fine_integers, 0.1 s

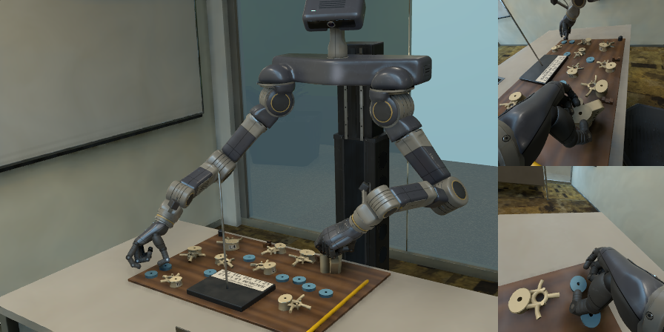R 667 -262 31, 27 32 -91, 76 -65 0, 29, tips 16 17 107, 16 77 107, 6 43 74, -10 40 66, -21 39 60. L 359 171 60, -33 -27 -90, -63 78 0, 17, tips 17 -24 107, 17 -68 108, 6 -44 70, -10 -40 62, -21 -39 56. Base. Camera 1765 1023 780, -75 -61 -27, -62 78 -6
66732,-26172,3095,-26331,-12230,-5803,2878,1599,1654,10668,1599,7722,10748,608,4343,7428,-1016,4000,6637,-2146,3904,5959,35918,17119,6037,9106,-25634,2036,1737,1732,-2351,10687,1744,-6821,10781,611,-4355,7020,-989,-3990,6242,-2105,-3945,5649,0,0,0

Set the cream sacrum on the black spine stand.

66728,-26154,3110,-26333,-12232,-5804,2852,1576,1615,10629,1553,7706,10746,608,4350,7392,-1019,4004,6654,-2114,3907,5959,35911,17111,6040,9106,-25634,2042,231,1766,-2937,10483,1835,-6122,10580,611,-4355,6720,-989,-3990,5942,-2005,-3945,5448,-22,-22,0
